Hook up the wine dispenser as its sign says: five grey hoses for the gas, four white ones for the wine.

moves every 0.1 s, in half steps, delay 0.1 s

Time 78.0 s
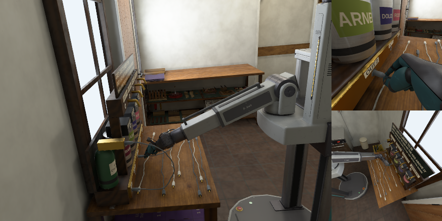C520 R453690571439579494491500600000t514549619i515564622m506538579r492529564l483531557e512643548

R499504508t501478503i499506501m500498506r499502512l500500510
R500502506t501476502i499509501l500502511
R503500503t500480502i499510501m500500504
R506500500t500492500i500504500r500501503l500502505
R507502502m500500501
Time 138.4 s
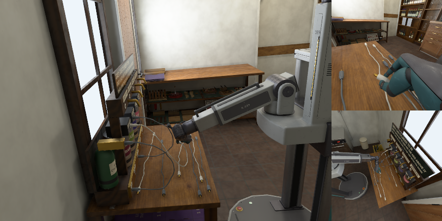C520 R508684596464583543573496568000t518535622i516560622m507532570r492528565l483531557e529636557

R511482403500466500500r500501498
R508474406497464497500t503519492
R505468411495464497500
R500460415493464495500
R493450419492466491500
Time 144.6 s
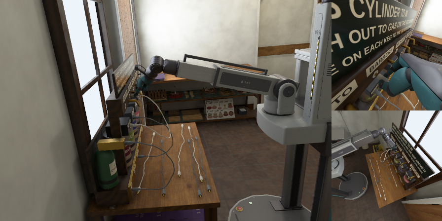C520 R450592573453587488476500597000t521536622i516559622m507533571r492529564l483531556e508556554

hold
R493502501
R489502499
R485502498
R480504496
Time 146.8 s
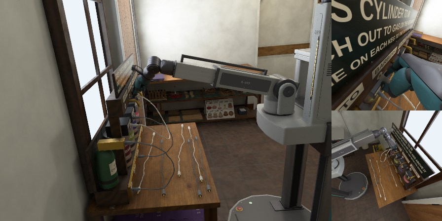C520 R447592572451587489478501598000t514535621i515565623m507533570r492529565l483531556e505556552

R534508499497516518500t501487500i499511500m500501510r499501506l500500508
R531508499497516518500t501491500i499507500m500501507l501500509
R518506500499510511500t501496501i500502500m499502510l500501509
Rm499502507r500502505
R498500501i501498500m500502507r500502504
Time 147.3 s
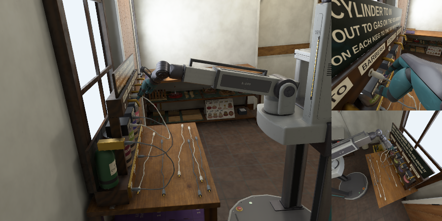C520 R454594572439579494490500600015t514523622i515573623m506534580r492530572l482531565e515562549

Ri500499500m500501503r500501503
Ri500499500m500501503r500500502l500501502
R498502501r500500502l500501502
R500504500t501502500i500497500m500501502l500501503
Rt500506500i500494500
Ri500493500
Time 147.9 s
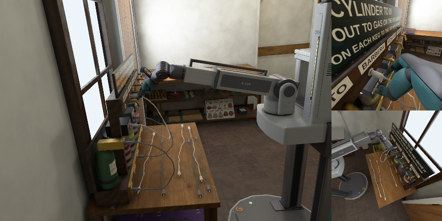C520 R455594571439579494490500600014t515524622i515570623m506536587r492531577l482532569e515562549

Rt500505500i501494499
Rt500505500i501495500
Rt500505500
Rt500505500i499500500
Rt500505500i500499500
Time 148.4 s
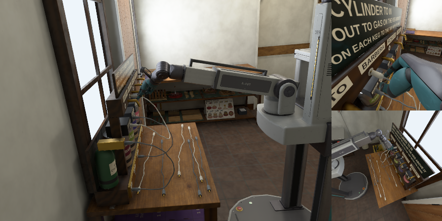C520 R455594571439579494490500600002t515532622i516563622m506536587r492531578l482532570e515562549

Rt500505500i500496499
Rt500505500
Rt500505500i500499500
Rt500505500i499507501
Rt500505499
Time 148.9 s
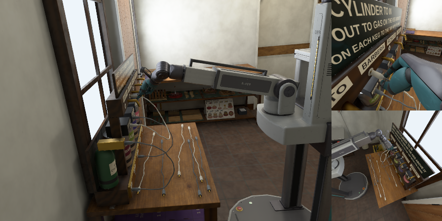C520 R455594571439579494490500600000t515539623i516561622m506537587r492531578l482532570e515562549

Rt500506499
Rt500506499
Rt499502499i500498500
Rt500505497i501494499m500498497r500499498l501500499
Rt499502499i500498500m500499499r499500500l500500501
Rt499503500i500497500m500499500
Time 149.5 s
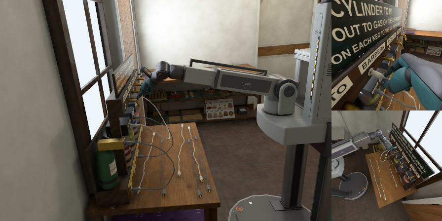C520 R455594571439579494490500599000t516542622i516563622m506537587r492531577l482532569e515562549

Rt499503500i500500501r500500501
Rt499505500i500497500
Rt500506499i501495499
Rt500507499
Rt499503498i500501500
Rt500511494i501493498m500498498r500500498l501500499
Rt501517492i502487497m500498496r500499496l502499496
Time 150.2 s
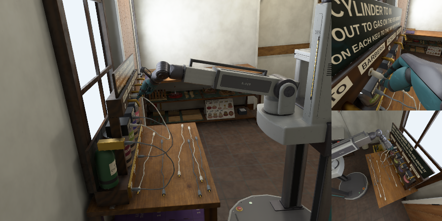C520 R455594571439579494490500600000t516541624i516561622m506538588r492531579l482532570e515562549

Rt501516493m500498496
Rm500498496r500499496l502499496
Rt501516493i502488496m500498496r500499496l501499496
Rt501517493m501498496r500499496l501499496
Rm501498496r500499496l501499496
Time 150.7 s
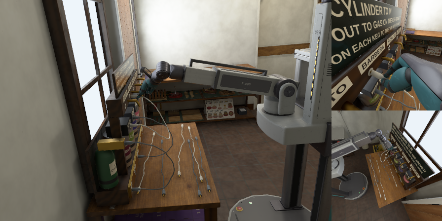C520 R455594571439579494490500600000t516543622i516558621m506537584r492530574l483530564e515562549

R497500503m501498496r500499496l501500497
R494498505m500498496r500499496l501500497
R491496505t501517493i502486496m500498496r500499496
R484498503t502520491i503483494m500499496r500499496l500500498
R479500500t502523489i503480493r500499496l500501499
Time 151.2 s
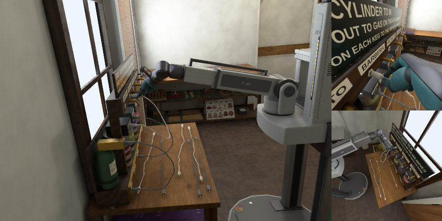C520 R454594572439579494490500600000t515543622i516559622m506536582r492528569l484530559e515562550

R475502498t503526487i504477491m500499496r500500496l500501499
R470504497t505528485i505474489l500501499
Rt506530483i505471487m501499496
R476506497m501499496r500501497
hold
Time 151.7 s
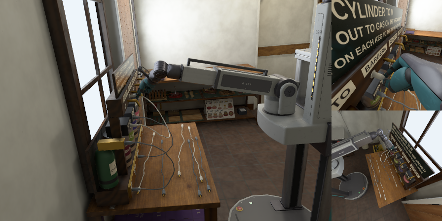C520 R452593572439579494491500600000t512545621i516559622m506538580r492528565l483531557e512561549

hold
R487504501m500499497
R493504501t506519490i503479493m500499499r499500502l500500502
R496504501500500500500t504498498i500497499m500498503r499500503l500501509
R498504501t503480501i498511501m500498507r499501510l499501509
R498504501t503478501i498515502r500501507l499501511
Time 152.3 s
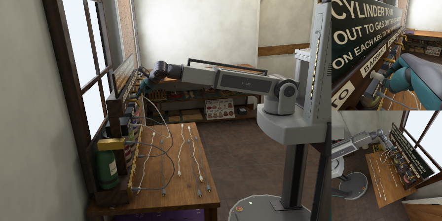C520 R452594572439579495491500600000t512542621i517558621m506537580r492529568l483531560e512562550

R501502502t503478500i499516501r500501504
R507500502t501491500i500507500m500500502r500501503
R507500502t500498500i500501500r500501503l501501502
Rr500501503l501501502
hold
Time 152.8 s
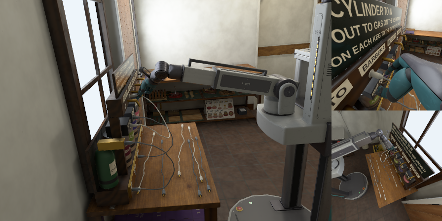C520 R454594572439579494491500600018t515522622i515573623m506536586r492531576l482532569e514562550

R498500501
hold
R501498502
R518490503
R538480501
R557474493500496497500
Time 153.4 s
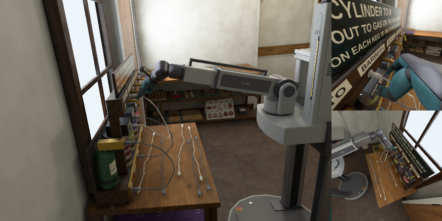C520 R455593572439579494491500600017t515522622i515572623m506536587r492531578l482532570e516561550

R569478479502492493500
R570496455506484489500
R560518432509476486500
R551530418511470485500
R547536414512470484500
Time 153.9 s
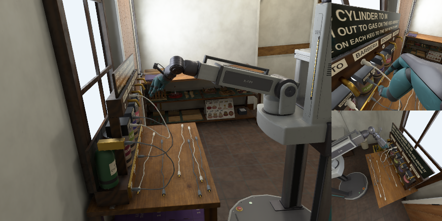C520 R473591562446583491479496598017t515523622i515572623m506536587r492531578l482532570e533559544

R547538414512470484500
R545538415514470485500
R544538414514470485500
R541538411514470485500
R533540410515468487500
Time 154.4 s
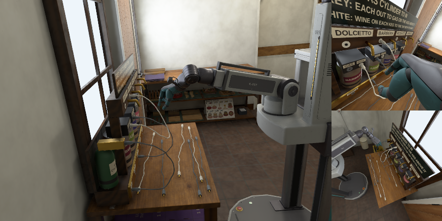C520 R488601538460591490451488586017t515523622i515572623m506536587r492531578l482532570e547566529

R526542408515468487500
R522550409515470487500
R523558414516470488500
R524566424517468486500
R526572432517468486500
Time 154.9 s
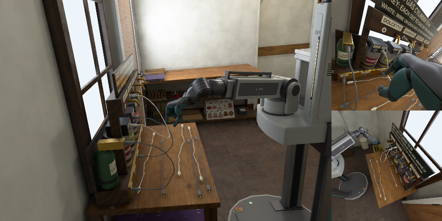C520 R497614513473596496427483566017t515523622i515572623m506536587r492531578l482532570e554575511

R524580442517470486500
R523588453517472486500
R522594467515470484500
R521598479515470484500
R519602491518472484500
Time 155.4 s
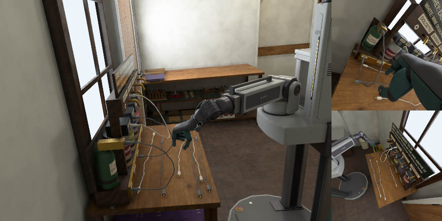C520 R505638498487599507409485539017t515523622i515572623m506536587r492531578l482532570e559592502

R518604500518474484500t500501500i500496500
R513604499518474484500t500505500i500495500
R506602498518472484500
R500598494518474487500t500502500i500495500
R499588493516478488500t501509497i502488498m500499498r500499498l501500498
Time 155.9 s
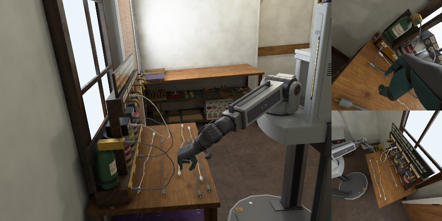C520 R510667497497597524401494511011t515526622i515568623m506536587r492531578l482532570e559613500

R499568493513482491500t500501500i500501500m500500501r499500500l500500501
R499548496509486495500m500500501l500500501
R500524500i499507501m500501501
R498506501502498499500
hold
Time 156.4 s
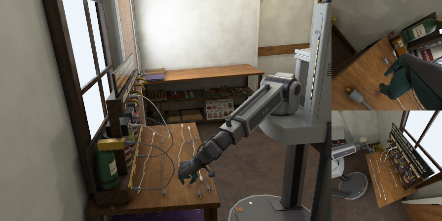C520 R510684495498594534400500496008t515528622i515567623m506536587r491531578l481532570e557627497

hold
hold
hold
R479504503
R457508503
R438512501500498500500
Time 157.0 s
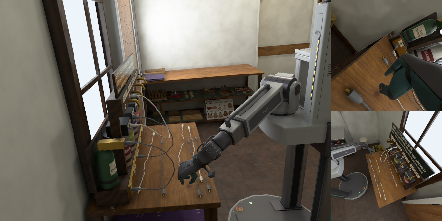C520 R508684496499594535400500495009t515528622i515568623m506537587r491531578l481532571e555627497

R423514503
R418516503
R420518503498498501500
R436524503
R452532502
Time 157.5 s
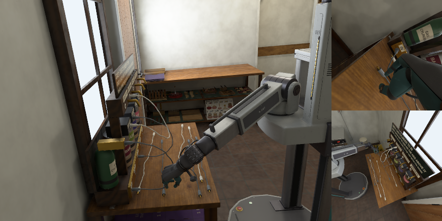C520 R488689496498594534400500494009t515528622i515568623m506537587r491531578l481532571e537631496

R473536502
R489534502
R496520501
hold
hold
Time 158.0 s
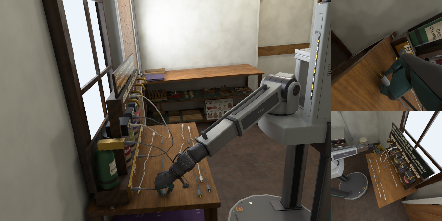C520 R481696495498594534400500494009t514528622i515568623m506537587r491531578l481532571e530638496

Rt501503500i500496499
Rt501505500i501494499
Ri500496499
Ri500501500
Rt501505500
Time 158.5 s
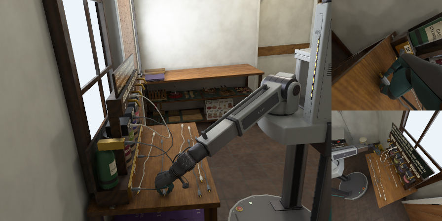C520 R482696495498594534400500494005t514529622i516563622m506537587r491531578l481532571e530638496

Ri500503501
R500504503500500500500t501505500i499507501
Rt502505500
Rt502505500
Rt502505500i500501500
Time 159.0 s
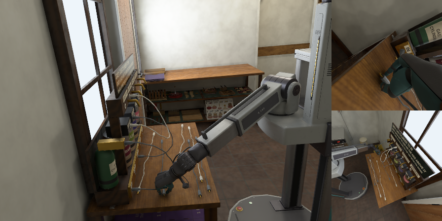C520 R482696495498594534400500494005t513533622i515570623m506537587r491531578l481532571e530638496

Rt502505500
Rt502505500
Rt502505500
Rt502506499
Rt502506499
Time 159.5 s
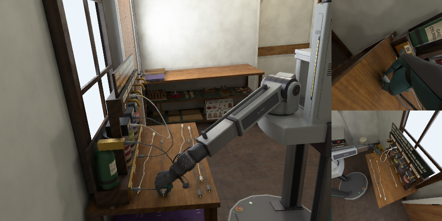C520 R482696495498594534400500494002t513537623i515570623m506537587r491531578l481532571e530638496

Rt502506499
hold
Rt502504499i500498500
Rt503505498i501494500m500498498r500500498l501500499
Ri501494499m500498496r501499496l501499497
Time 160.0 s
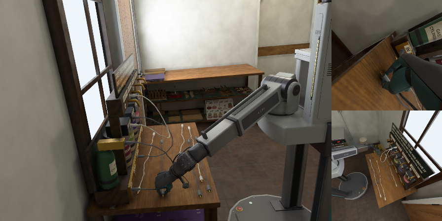C520 R482696495498594534400500494000t513539623i515570623m506537587r491531578l481532571e530638496

Rt503509497i501491499l502499496
Rt504516493i502486497m500498496r500499496l502499496
Rt505522490i502482495m500498496r500499496l502500496
Rm501498496r500499496l502500496
Rt505520491m501498496r500499496l501500496
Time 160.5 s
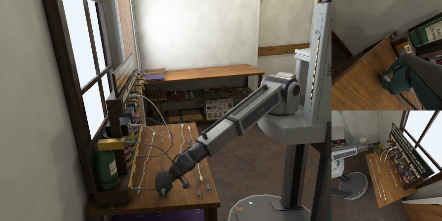C520 R482696496498594534400500494000t513540622i516565623m506536584r492530574l483531565e530639496

R497506503m500498496r500499496l501499496
R503502503m500498496r500499496l500499496
R511492504m500499496r500499496l500500497
R515484502m500499496r500499496
R515482502t504514494i502489498m500499496r500500496l500501498
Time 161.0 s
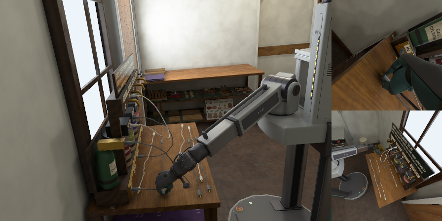C520 R483696496498594534400500494000t513540622i515565622m506535581r492529568l483530559e531638496

R511486501t503509497i501494499m500499496
R506492500m500499496r500500497
Rt501509497m500499496r500500497
Rm500499496
hold
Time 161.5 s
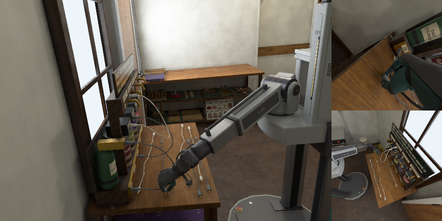C520 R485693496498594534400500494000t514540622i516567623m507534575r492528565l483531557e534635496

R510498502i501492499m500499497
R530496503
R547494517t501508497m500499497
R555494542
R550496563
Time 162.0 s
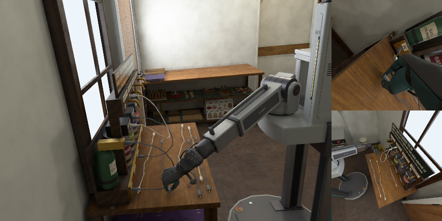C520 R491692497498594534400500494000t514540622i516566623m507533571r492528564l483531556e540634498

R536498578t503510496i501491498l501500501
R524502582t503512496i501489498
R522506579t503514494i501487497r500500498
R523516565t503516494i502485497
R524530546t503518492i503483496
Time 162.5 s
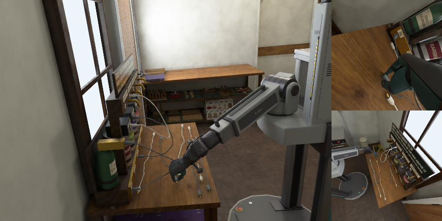C520 R499691515499594535400502490000t514540622i515566623m507533570r492530567l483533560e548632514

R522532531t502515494i502485497m500500501r500500498l501499500
R503492503498500501500t502507497i501489498m500502505r500500503l501498504 B500500500
R503486500t501497499i500493499m500500511r500501506l500499509
Rt501494500i500496500m500503514l499499507
Ri500497499r499501505l499500506
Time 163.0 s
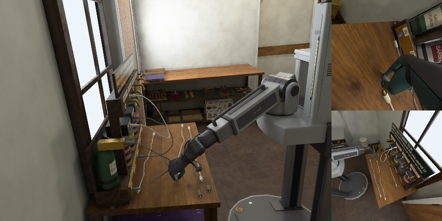C520 R499692517503592540402510485000t514538622i516564622m507534575r492529570l483533564e545632515

Rt501498499i500497499m499503507r499501505l500499503
R504502507r499502505
R501502504i500498500r500502505l501499502
Rt500502500r500502504l501498502
R500502503r500502503l501498502
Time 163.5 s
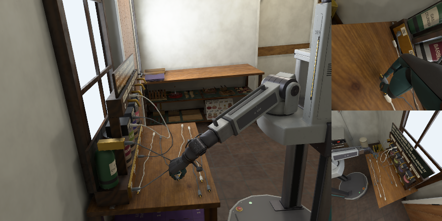C520 R499692517501592539401507487002t515532622i516561622m506536587r491531578l481534571e546632515

R498502504t500503500l501498502
R497502503
R498502501t500503499r499501500l501498500
R497500500l501498499
Rt500503499r499500499l502497499
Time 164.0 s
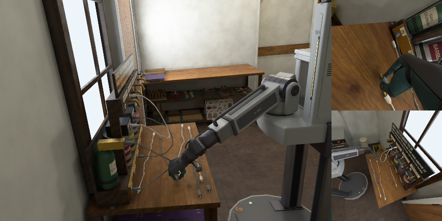C520 R498692517501592538401506487001t515533622i516561622m506536587r491532581l481534574e546633515

R497502500r500500498l502497498
hold
Rr500501498
R500500503t500504500r500501498l502499499
R496500495t501507498i501493499m501500499r500500498l501500498
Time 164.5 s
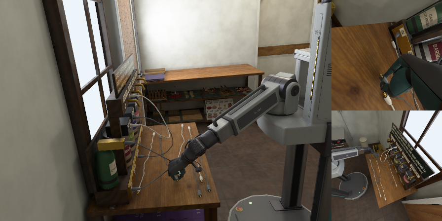C520 R498692516500593538401505488000t515533622i516561622m506536587r491531579l482531572e546633514

R489500478t502514495i502486496m501498496r500499496l502500497
R483500462t503521491i504479493r500499496l502499496
R481500450t502517493i503482494m500498496r500499496l502499496
R484500445t501511496i501489497m500498496r500499496l502499496
R488500441t501509497i499491497m500498496r500499496l502499496
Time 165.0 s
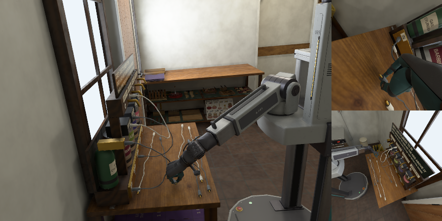C520 R495692509500593537401505488000t515535622i519560622m507535583r492530575l482531568e543633508

R494500441t502510496i501490497m500499496r500499496l502499496
R498500443t502512496i502488497m500499496r500499496l501500496
R501500449t502514495i502485496m500499496r500499496
R500500457t502516494i502483495m500499496r500499496l501500497
R499500472t503519493i503482494m500499496r500499496l501500497
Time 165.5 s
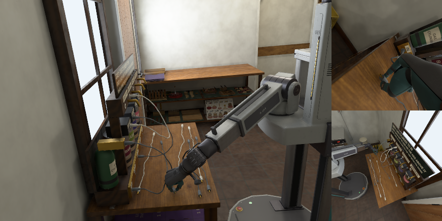C520 R494692493500593537401505488000t515535622i516559622m507532577r492528569l482530562e541634494

R499500490t503522491i504480493m500500496
Rt503519493i503483494r500500497l501501498
Rt502513496i499489497m500500497
Rt503509497i493492497m500500497l501501499
Ri498490497r499501498l501501499
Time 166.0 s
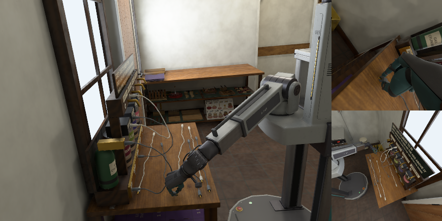C520 R494692489500593537401505488000t512536622i520559622m507532572r492528565l482530558e541634490

Rm500501499
hold
hold
R514500501
R530502503
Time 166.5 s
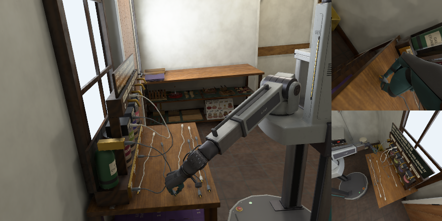C520 R494692489500593537401505488000t513534622i516559622m507533570r492528563l482531557e541634490

R534502505
R528502505
R517502504
hold
hold
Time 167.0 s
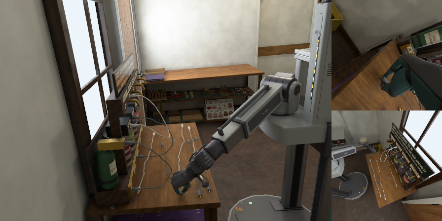C520 R502692489500593537401505488000t513534622i516559622m507533570r492529563l482531557e548634492

hold
hold
hold
hold
hold
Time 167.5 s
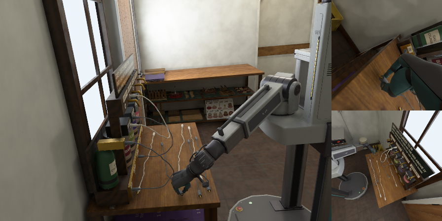C520 R502692489500593537401505488000t513534622i516559622m507533570r492529563l482531557e548634492

hold
hold
hold
hold
hold
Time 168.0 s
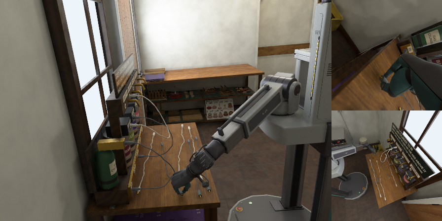C520 R502692489500593537401505488000t513534622i516559622m507533570r492529563l482531557e548634492

hold
R516500510500504500500
R534500518500510500500
R539500527500514500500
R536504532500514500500
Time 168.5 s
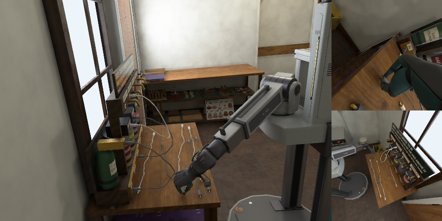C520 R506693491501593537400505492000t513534622i516559622m507533570r492529563l482531557e551634492

R520508533500514500500
R504510529500512500500t502509497i501492498
R497508518499508498500t500503499i500497499l501500500
Rt500499500i500501500l500500499
Rl500500501
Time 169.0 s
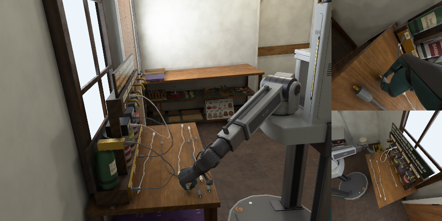C520 R511694498505593536400505503000t513534622i516560622m507533570r492529563l482531557e554635497

Rt500499500i500501500l500500501
Rl501500500
Rt500497500i499503501l501500500
Rt501494500i499506501m500500503r500500503l501500504
Rt501492500i499509501m500501510r500501506l501500505
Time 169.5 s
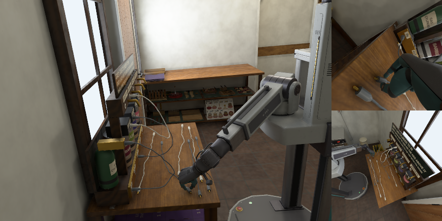C520 R511694498506593536400505504000t513532622i516561622m507533570r492529563l482530557e554635497

Rt502495500m500501507l501501510
Rm500502510r500502510l501501506
Ri500501500m500502506
Rm500503505r499501506l500501502
Rm499502505r499501503l500501505
